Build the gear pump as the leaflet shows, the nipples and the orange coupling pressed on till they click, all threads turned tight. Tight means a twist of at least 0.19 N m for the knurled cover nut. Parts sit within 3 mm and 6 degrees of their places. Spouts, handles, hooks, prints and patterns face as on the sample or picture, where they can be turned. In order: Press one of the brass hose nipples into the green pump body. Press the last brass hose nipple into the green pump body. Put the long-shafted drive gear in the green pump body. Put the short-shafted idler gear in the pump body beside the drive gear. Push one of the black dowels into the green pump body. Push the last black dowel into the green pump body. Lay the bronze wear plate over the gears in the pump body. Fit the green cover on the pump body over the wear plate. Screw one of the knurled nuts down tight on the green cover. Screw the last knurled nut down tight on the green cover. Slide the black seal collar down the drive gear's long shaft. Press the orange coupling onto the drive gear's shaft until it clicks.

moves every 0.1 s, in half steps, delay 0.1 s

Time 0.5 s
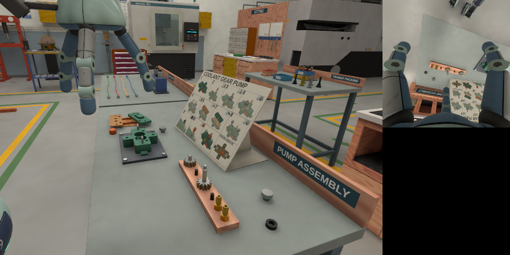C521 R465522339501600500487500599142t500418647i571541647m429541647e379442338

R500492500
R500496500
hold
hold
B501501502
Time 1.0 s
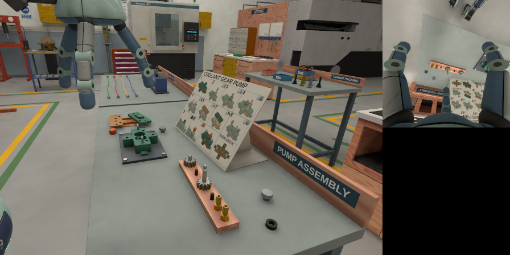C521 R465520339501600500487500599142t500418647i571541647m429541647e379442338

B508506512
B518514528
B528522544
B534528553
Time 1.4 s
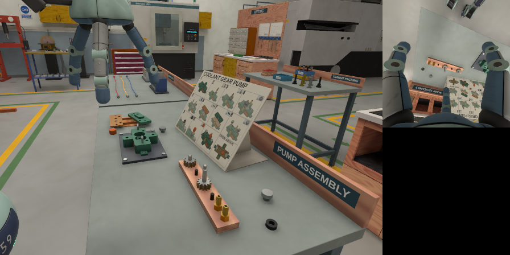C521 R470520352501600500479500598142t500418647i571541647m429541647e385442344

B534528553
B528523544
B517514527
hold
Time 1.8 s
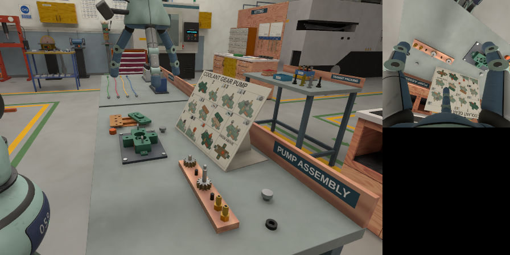C521 R479520375500600500467501595142t500418647i571541647m429541647e393442355

hold
hold
hold
hold
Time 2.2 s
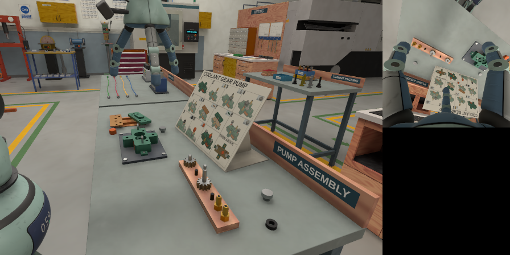C521 R478520375501600500467500594142t500418647i571541647m429541647e394442356

hold
hold
R508508494500502500500t500503500i497498500m503498500
R520520489500504500500t500512500i490494500m510494500
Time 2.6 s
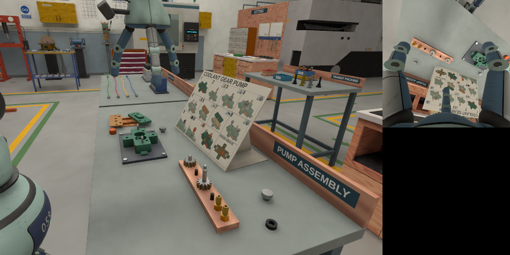C521 R478520375501600500467500594142t500418647i571541647m429541647e394442356

R538540478500506500500i490494500m510494500
R554556468500508500500t500510500i491495500m509495500
R564566461500510500500t500507499i491495499m509495499
R570572457500512500500t500506500i491495500m509495500
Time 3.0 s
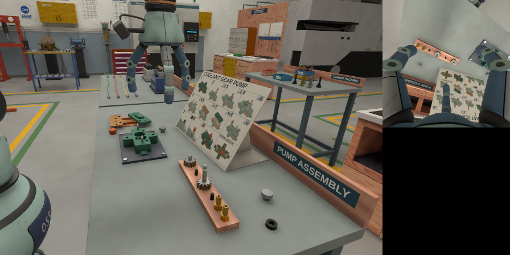C521 R487530370500600500472500596121t500431647i559534647m441534647e402443358

R570572457500512500500t500505500i490495500m510495500
R570572457499512498500t500506500i490494500m510494500
R570574457499512498500t500507500i490494500m510494500
R570574457500512500500t500508500i490494500m510494500
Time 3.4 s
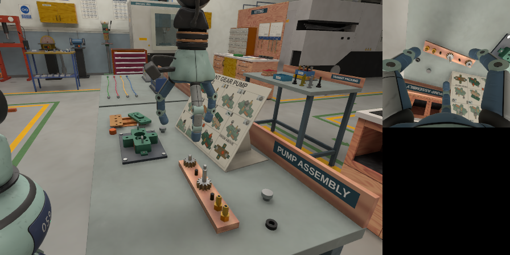C521 R504547359500600500482500598096t500440647i546527647m454527647e425449358

R572576457500512500500t500508500i490494500m510494500
R569576458499510498500t500508500i490494500m510494500
R559574466499510498500t500508500i490494500m510494500
R546572472499508498500t500508500i489494500m511494500
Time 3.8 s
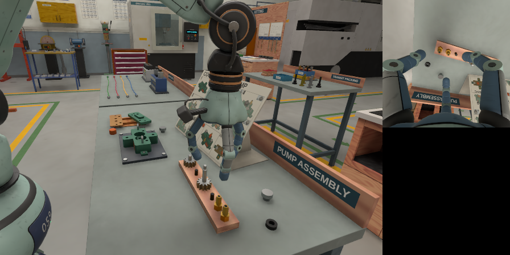C521 R518564350499600500490500600072t500449647i535520647m465520647e443459355

R528556483t500512500i489494500m511494500
R513538491500502500500t500512500i489494500m511494500
R502516499t500512500i489494500m511494500
R500506500t500512500i495497500m505497500
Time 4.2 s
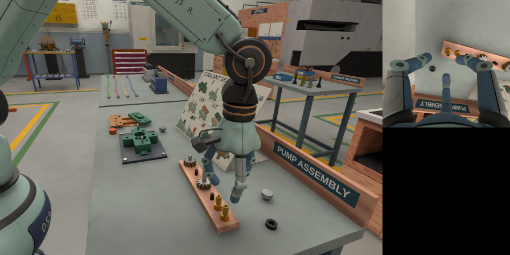C521 R522573347499600500492500600047t500461647i524514647m476514647e449464354

Rt500512500i495497500m505497500
R500500500t500512500m503498500
Rt500503499i494496498m506496498
Rt500512495i482489491m518489491
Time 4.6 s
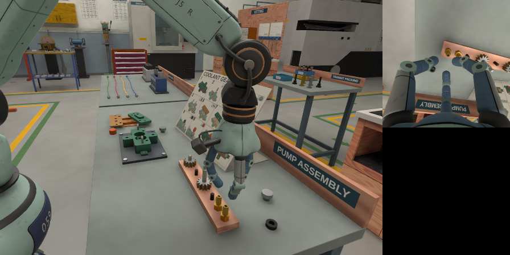C521 R522573347500600500492500600027t500476647i518510647m482510647e449464354

Rt500504499i496497498m504498498
Rt500512496i488493494m512493494
Rt500499503i509506505m491506505
R499508502i508505504m492505504
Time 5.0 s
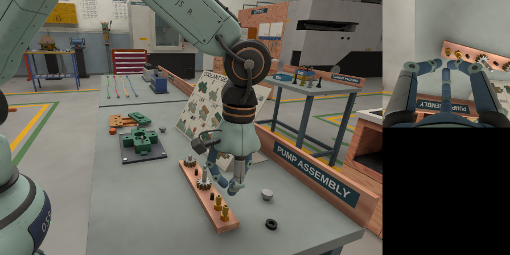C521 R522573347500600500492500600006t500484644i508504642m492504642e449464354

R501520504
R501538509
R501552511
R500556506
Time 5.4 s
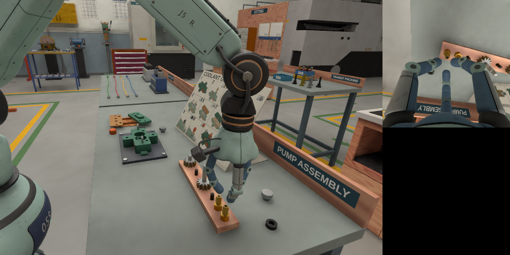C521 R522580349499600500492500600023t500480647i517510647m483510647e452467355

R499554502
R500540500
R500526500
R500514500
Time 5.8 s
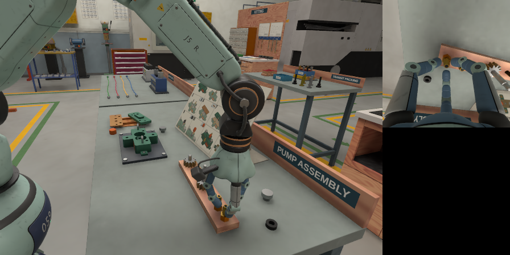C521 R522589349499600500492500600023t500480647i517510647m483510647e455471355

hold
hold
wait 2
Rt500506500i496498500m504497500
hold
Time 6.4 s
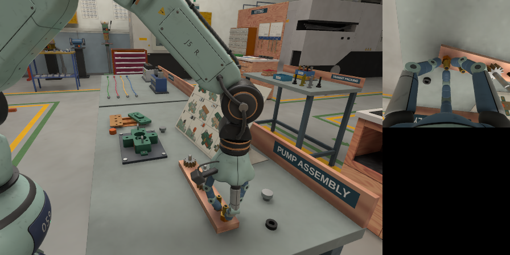C521 R522590349500600500492500600023t500480647i517510647m483510647e456471355

Rt500506500i496497500m504497500
Rt500506500i495497500m505497500
Rt500506500m505498500
Rt500501500i500500499m505498500
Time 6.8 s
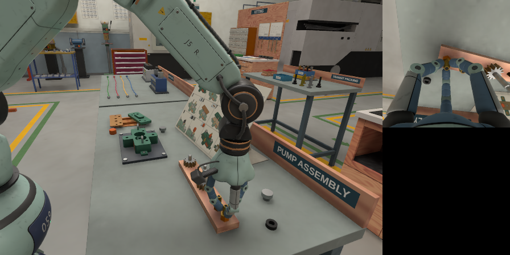C521 R522590349500600500492500600011t500487648i513508647m488506647e456471355

Rt500502499i498498499m501500500
Rt500506497i493495497m505497497
Rt500510496i489493495m508495495
Rt500509496
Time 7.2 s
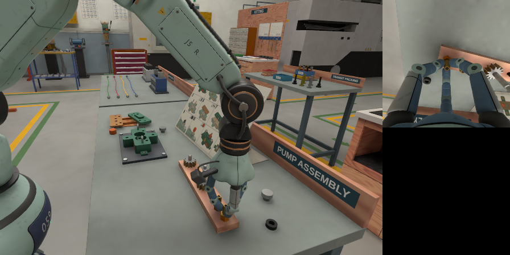C521 R522590349500600500492500600009t500488647i512507647m490506647e456471355

hold
hold
R500488500
R499472502
R497446503
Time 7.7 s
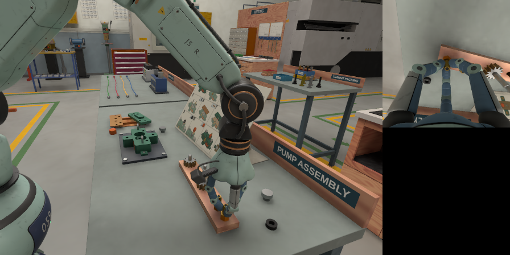C521 R522589349499600500492500600009t500489647i512507647m490506647e456471355

R493426510
R483416528
R470424549500500500500t500509496i489493494m508494495
R459448571t500510495i488492493m510494494
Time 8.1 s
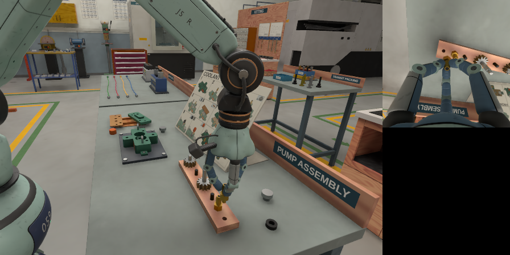C521 R521575352500600500492500600009t500489647i512508647m490506647e448464356

R451474585i487492492m511493493
R447490591
R448498589i488492493
R450500589
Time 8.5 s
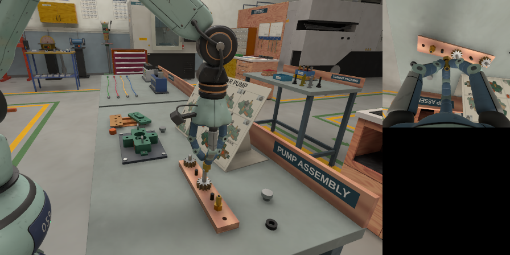C521 R509568372500600500492500600008t500489647i511507647m490505647e436456364

R448500589
R447500592
R447500591
R447500592
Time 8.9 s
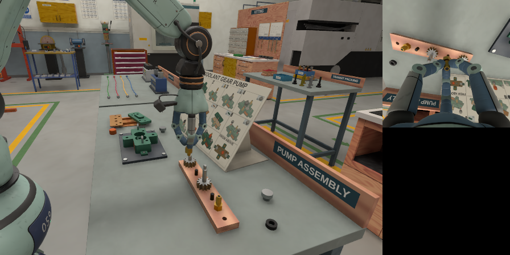C521 R499568389500600500492500600008t500489647i511507647m490505647e432454368

R447500591500500500500
R449500591
R449498591
R450500589
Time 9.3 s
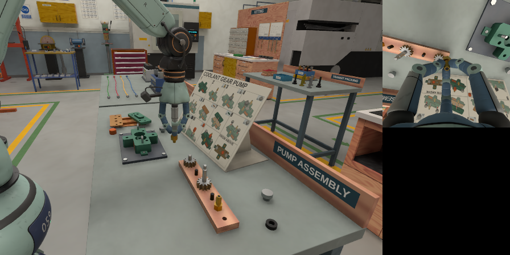C521 R487568412501600499492501600008t500489647i511507647m490505646e427453376

R447500591
R447500591
R447500591
R449502591
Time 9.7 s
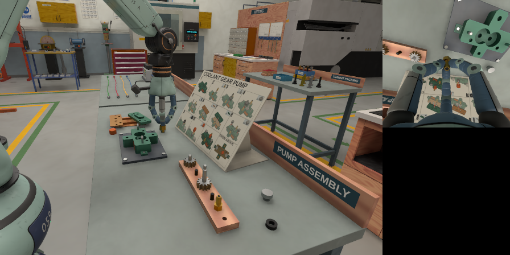C521 R475568432500600499492501600008t500489647i511507647m490505646e425454383

R450506587
R460528569
R473550546
R486548525
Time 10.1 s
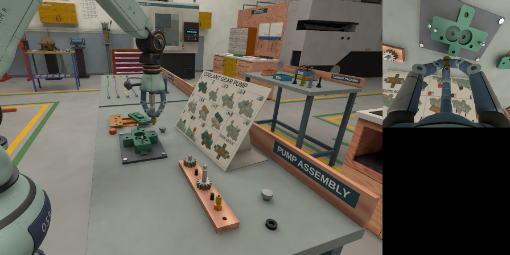C521 R466572449500600499492501600008t500489647i511507647m490505646e425459393

R498532508
R500516500t500509495i490492494m509495494
Rt500508496i492493495m507496496
hold
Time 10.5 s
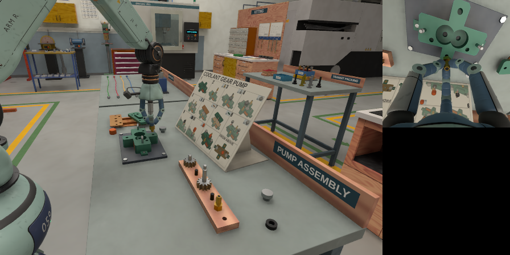C521 R465578451500600500492500600008t500489647i512507647m490506646e426461395

hold
hold
R502502501500498500500
R504506501500494500500
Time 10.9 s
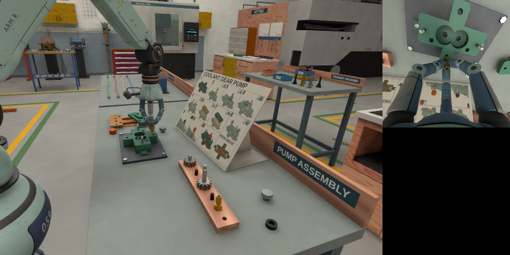C521 R465578451500600500492500600008t500489647i512507647m490506646e426461395

R504510501499494502500
R503510503499494502500
R503510503499494502500
R502510501
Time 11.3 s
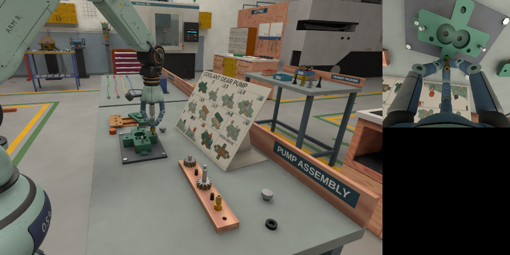C521 R466580451499600500487500599008t500489647i512507647m490506646e427462396

R500510500
R500510500
R500510500
R500510500
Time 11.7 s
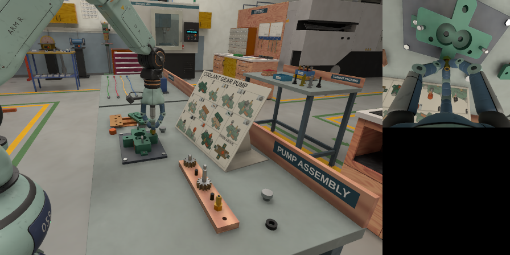C521 R466583451498600500486500599008t500489647i512507647m490506646e429463397

R500510500
hold
Ri490492495m508495496
Rt501509496i489492494m509494495
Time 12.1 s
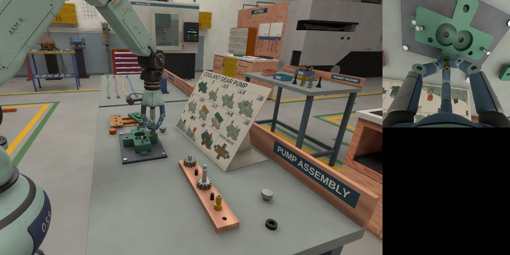C521 R466584451499600500486500599008t500489647i512507647m490506646e429464398

Rt501510495i488491493m510494494
R500504500t501515492i482488488m516490489
R500508500t501521487i475484481m523486483
R500512500t501521487i474484481m523486483
R500514500
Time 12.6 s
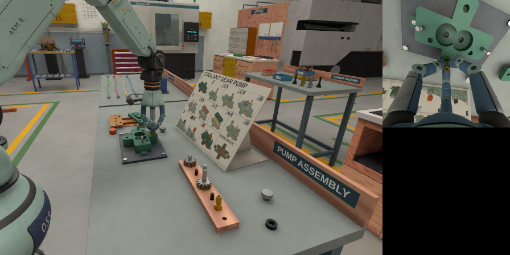C521 R466584451499600500486500599007t500489647i512507646m491505646e429464398

R500518500t501521488i475484482
R502520501
R500524500
R499528502
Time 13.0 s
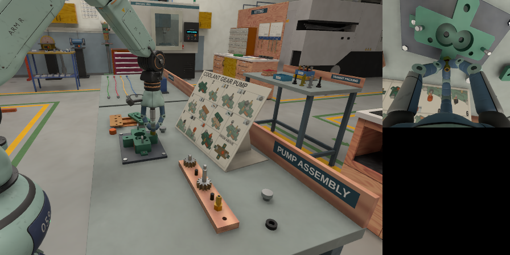C521 R466584451499600500486500599006t500490646i511507646m491505645e429464398

R499532502
R502534501
R502534501
hold
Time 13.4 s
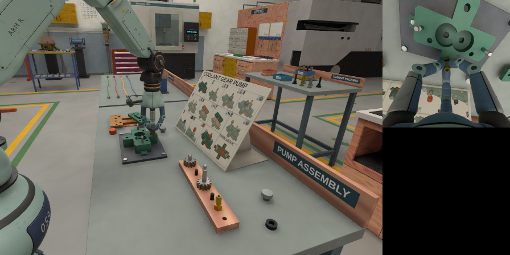C521 R466585451499600500486500599006t500490646i512506646m492505644e429464398

hold
R500516500t500511495i486492493m512493494
R500502500t500501500i499500500m500500501
R500502500t500498500i501501500m498501500
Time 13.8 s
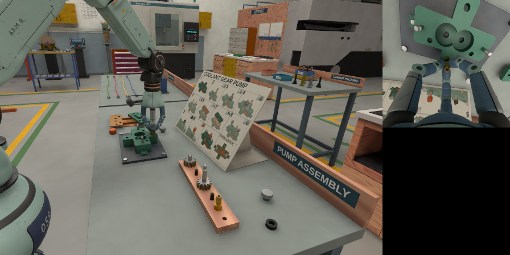C521 R466585451499600500486500599007t500489647i513506646m492505645e429464398

Rt500496499i503502499m497502499
Rt500492499i505503499m493504500
Rt500492499i505504500m492505501
Rt500495500i503503501m494503502
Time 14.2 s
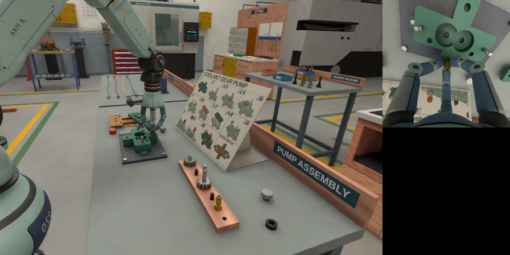C521 R466585451498600500486500599021t500481646i517509646m486508645e429464398

R500498500i500501500
R500488500i499499500
R500472500501500498500i499499500
R498446499
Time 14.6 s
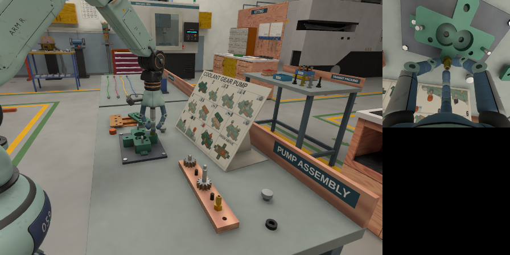C521 R466582451499600500486500599024t500480646i518510646m483510646e428463397

R502426492501500498500
R519434464
R536456436500502500500
R548480418500502500500
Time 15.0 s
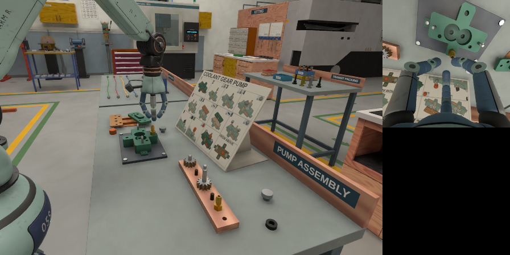C521 R470569444500600500487500599024t500480646i518510647m483510646e425456388

R552496411
R553504409
R553504409500502500500
R553504408
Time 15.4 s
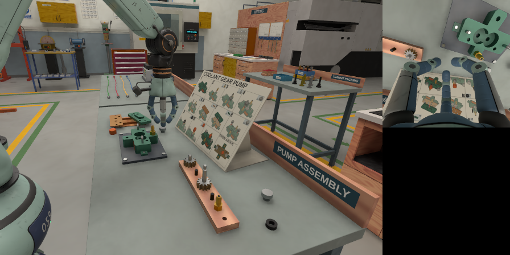C521 R481569424500600501488499599024t500480646i518510646m483510646e427454379

R553504409498502499500
R553504409
R555502410
R555502408498502499500
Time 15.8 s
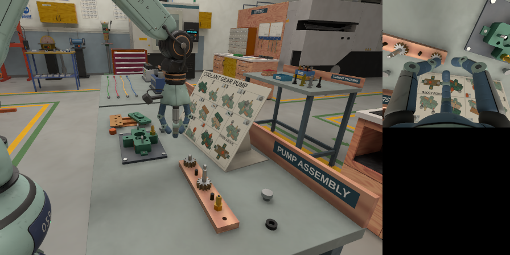C521 R491569406500600501489499599024t500480646i518510646m483510646e429454374

R553504409
R552504411
R553504409
R553504408500502500500
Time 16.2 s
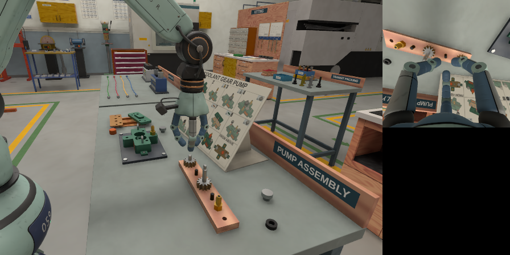C521 R504570384500600500490500599024t500480646i518510647m483510646e436456367

R553504409
R553510409499502498500
R549520415
R542540431498502499500
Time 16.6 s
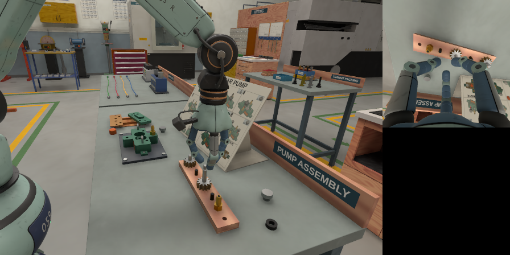C521 R514572366500600501491499600024t500480646i518510646m483510646e441459362

R530556451
R516550476
R505534491
R500516500
